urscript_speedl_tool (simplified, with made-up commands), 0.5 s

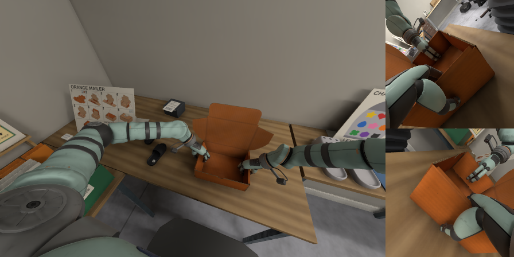R 234 592 277, 0 100 0, -95 0 32, 3, tips 13 31 103, 18 46 104, 3 48 103. L 23 570 343, 3 100 -1, -95 3 30, 18, tips 14 -28 102, 18 -58 105, 4 -59 104. Base. Camera 1426, -2 71 70, 100 2 0

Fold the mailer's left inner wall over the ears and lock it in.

right: speedl(in_tool([0.000, 0.000, 0.000, 0.00, 0.00, 0.00]), a=5)
right: rq_move(254)
right: set_thumb([0.000, 0.000, 0.000])
right: set_index([0.000, 0.000, 0.000])
right: set_middle([0.000, 0.000, 0.000])
left: speedl(in_tool([0.000, 0.008, -0.004, 0.20, 0.00, 0.00]), a=5)
left: rq_move(255)
left: set_thumb([0.000, -0.012, -0.005])
left: set_index([-0.001, 0.014, -0.006])
left: set_middle([0.000, 0.011, -0.003])
set_base([0.000, 0.000, 0.000])
